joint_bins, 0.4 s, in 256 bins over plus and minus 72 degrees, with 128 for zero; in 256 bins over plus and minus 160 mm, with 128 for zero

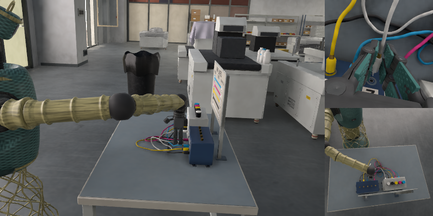R joints 99 24 71 70 103 79 -116, 925 -107 62, 1 0 -100, 35 94 0, 13. Torso joints 585. Base. Camera 370 -1497 726, 30 91 -30, 95 -30 3

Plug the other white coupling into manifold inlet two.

128 128 128 127 128 128 127 0 128 128 128 128
